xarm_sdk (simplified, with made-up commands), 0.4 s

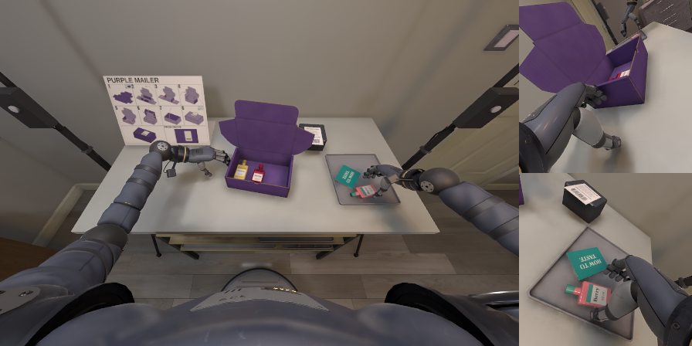R 470 -428 350, 1 10 -100, 100 0 1, 72, tips 15 2 125, 21 90 126, 4 90 125, -13 90 122, -27 90 109. L 561 172 333, 4 -38 -92, -31 88 -37, 77, tips 15 -1 124, 21 -93 125, 4 -93 125, -12 -94 121, -28 -95 107. Base. Head 0 54. Camera 122 0 918, 58 0 -81, 0 -100 0
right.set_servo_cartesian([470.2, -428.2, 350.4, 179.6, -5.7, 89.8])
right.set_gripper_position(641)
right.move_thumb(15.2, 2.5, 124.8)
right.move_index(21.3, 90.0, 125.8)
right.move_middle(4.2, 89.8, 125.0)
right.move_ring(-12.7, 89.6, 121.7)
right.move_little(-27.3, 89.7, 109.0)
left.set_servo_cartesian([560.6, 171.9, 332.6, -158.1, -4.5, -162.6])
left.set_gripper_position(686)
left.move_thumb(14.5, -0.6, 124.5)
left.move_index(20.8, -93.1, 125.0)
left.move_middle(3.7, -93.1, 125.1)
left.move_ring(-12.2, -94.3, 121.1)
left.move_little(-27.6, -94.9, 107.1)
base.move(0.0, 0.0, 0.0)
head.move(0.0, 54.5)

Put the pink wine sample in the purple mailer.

right.set_servo_cartesian([469.8, -428.5, 351.4, 179.8, -6.0, 90.0])
right.set_gripper_position(556)
right.move_thumb(15.1, 4.3, 124.7)
right.move_index(21.0, 87.8, 124.8)
right.move_middle(4.3, 86.6, 125.3)
right.move_ring(-12.8, 89.1, 121.7)
right.move_little(-27.3, 88.7, 109.0)
left.set_servo_cartesian([561.1, 171.8, 332.3, -158.1, -4.6, -162.6])
left.move_thumb(14.2, -0.1, 124.5)
left.move_index(20.8, -93.1, 124.9)
left.move_middle(3.6, -92.8, 125.1)
left.move_little(-27.6, -95.0, 107.2)
head.move(-0.1, 54.4)
